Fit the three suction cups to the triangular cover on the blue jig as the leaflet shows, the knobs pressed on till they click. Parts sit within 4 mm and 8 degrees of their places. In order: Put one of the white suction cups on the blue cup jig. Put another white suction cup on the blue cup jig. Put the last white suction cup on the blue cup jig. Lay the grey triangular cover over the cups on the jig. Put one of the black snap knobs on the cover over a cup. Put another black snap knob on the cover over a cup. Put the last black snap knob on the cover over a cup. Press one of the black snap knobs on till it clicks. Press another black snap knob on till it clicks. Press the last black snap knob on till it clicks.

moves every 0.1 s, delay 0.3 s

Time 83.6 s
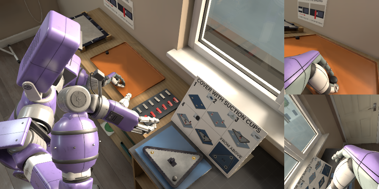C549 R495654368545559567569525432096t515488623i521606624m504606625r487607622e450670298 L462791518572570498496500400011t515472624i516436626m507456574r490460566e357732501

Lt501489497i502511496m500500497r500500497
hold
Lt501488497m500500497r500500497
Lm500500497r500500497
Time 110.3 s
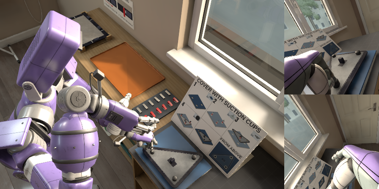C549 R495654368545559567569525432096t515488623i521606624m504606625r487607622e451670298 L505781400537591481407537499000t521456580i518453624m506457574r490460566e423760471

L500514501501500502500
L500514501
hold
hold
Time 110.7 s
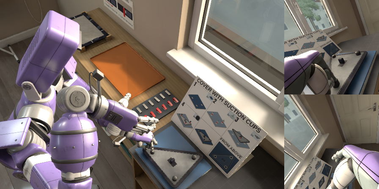C549 R494654368545559567569525432096t515488623i521606624m504606625r487607622e450670298 L505781400538590480408539499000t521456580i517452625m506457574r490460566e422760471

L500503501i500501500e504498501
L502492498e509497499
L512483486
L521478473
L527485463
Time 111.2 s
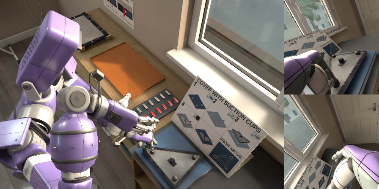C549 R494654368545559567569525432096t515488623i521606624m504606625r487607622e451670298 L504781400537591481407538499000t521456580i517450625m506457574r490460566e422760471

L530494459
L531499456e527488457
L530500457e526485459
L528504460e524482462
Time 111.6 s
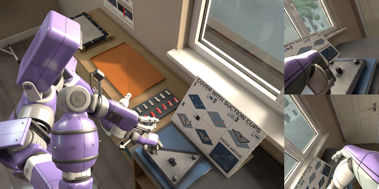C549 R495654368545559567569525432096t515488623i521606624m504606625r487607622e451670298 L512775390536591481407537499000t521456580i517453624m506457574r490460566e431758461

L524509464e524480470
L517513476e520482483
L510515488e514488494
L504513496e508493500
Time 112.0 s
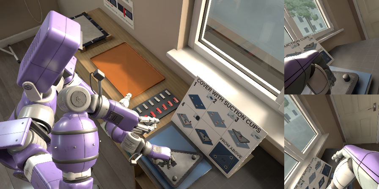C549 R495654368545559567569525432096t515488623i521606624m504606625r487607622e451670299 L525775373536592482407536499000t521456580i517453624m506457574r490460566e442753444

L501510499e505496502
L500509501e504497503
L499510501e503498503
L500512501e503499502
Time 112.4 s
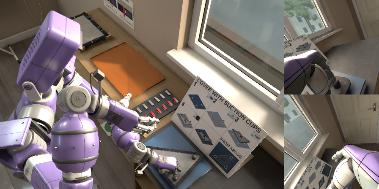C549 R495654368545559567569525432096t515488623i521606624m504606625r487607622e451670298 L530780366536591482407537499000t521456580i517453624m506457574r490460566e449747439

L500514501i500499500e502499501
Le501500501
Li500498501
Li500499500
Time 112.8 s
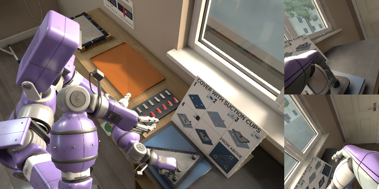C549 R494654368545559567569525432096t515488623i521606624m504606625r487607622e450670298 L530781366538591481408538499000t521456580i517452624m506457574r490460566e451745440

hold
L500511501i499497501
L501501501i500498501e507494504
L504489505e513489509
L517481517i500499500e515486515
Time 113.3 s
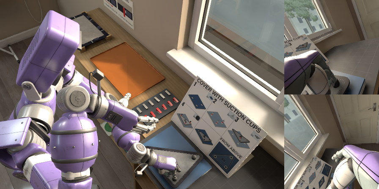C549 R494654368545559567569525432096t515488623i521606624m504606625r487607622e451670298 L530781366538591481408538499000t521456580i517453624m506457574r490460566e451745441

L529480529i500501500e514486521
L538488539e513486523
L541496541e512487521
L539503539e509488517
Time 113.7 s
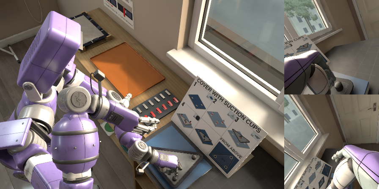C549 R495654368545559567569525432096t515488623i521606624m504606625r487607622e451670298 L533777368536591481407537499000t521456580i517451625m506457574r490460566e455742444

L534508535
L524512525
L513516515
L505515505
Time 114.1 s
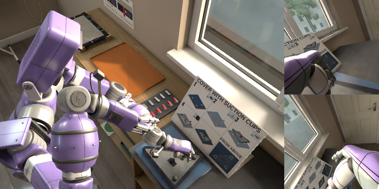C549 R495654368545559567569525432096t515488623i521606624m504606625r487607622e451670298 L549775385536591481407537499000t521456580i517452625m506457574r490460566e460736453

L501511501
L500509500
L499511500
L499512500
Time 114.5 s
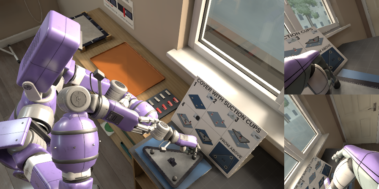C549 R495654368545559567569525432096t515488623i521606624m504606625r487607622e450670298 L555780393536591481407537499000t521456580i517452625m506457574r490460566e461735453

L498514500i500501500
L499514500
hold
hold
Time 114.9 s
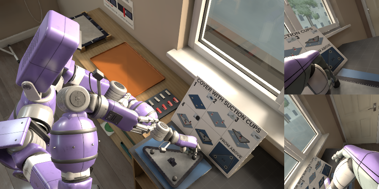C549 R494654368545559567569525432096t515488623i521606624m504606625r487607622e450670298 L556781393537591481408538499000t521456580i517451625m506457574r490460566e460735452

hold
L498505500
L497496501
L495483502
L491469503i500502499e504493519
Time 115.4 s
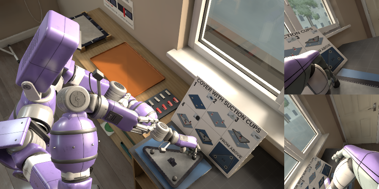C549 R494654368545559567569525432096t515488623i521606624m504606625r487607622e450670298 L556781392538591481408538499000t521456580i517452625m506457574r490460566e460736452

L482461507i500499500
L474463510
L466467513i500498501
L463474514
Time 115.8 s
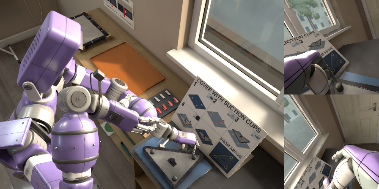C549 R495654368545559567569525432096t515488623i521606624m504606625r487607622e451670298 L553773393537591481407537499000t521456580i518454624m506457574r490460566e461735457

L464482514e490501528
L469488512
L476494509
L484497506
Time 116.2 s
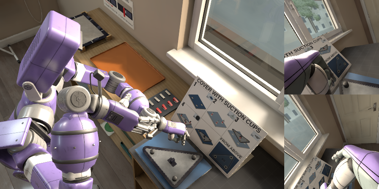C549 R495654368545559567569525432096t515488623i521606624m504606625r487607622e450670298 L539760399537591481407537499000t521456580i518453624m506457574r490460566e458735470

L492498503
hold
hold
hold
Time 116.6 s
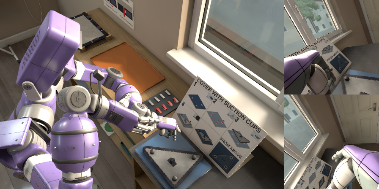C549 R495654368545559567569525432096t515488623i521606624m504606625r487607622e450670298 L530757402537591481407537499000t521456580i518453624m506457574r490460566e455736477

hold
hold
hold
hold
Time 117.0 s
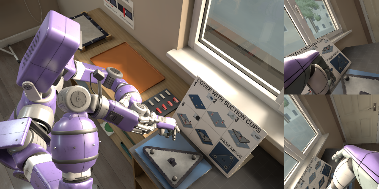C549 R495654368545559567569525432096t515488623i521606624m504606625r487607622e450670298 L530757402536591481407537499000t521456580i518453624m506457574r490460566e454736477

hold
hold
hold
hold
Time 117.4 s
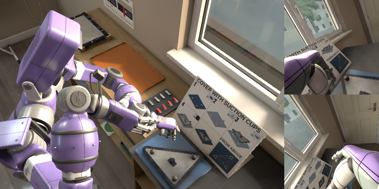C549 R495654368545559567569525432096t515488623i521606624m504606625r487607622e450670298 L530757402536591481407537499000t521456580i518453624m506457574r490460566e454736477

done
